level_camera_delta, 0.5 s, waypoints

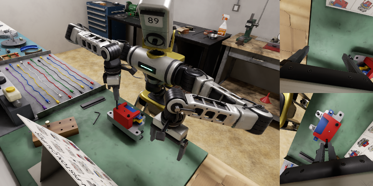R -76 463 654, 10 100 1, 4 1 -100, 12. L 125 516 425, 1 100 0, -73 0 68, 110. Base. Camera 664, 3 56 83, 100 -6 0

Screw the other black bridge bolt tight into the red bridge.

R500525500500500500495 L500500500500500500500 B500500500
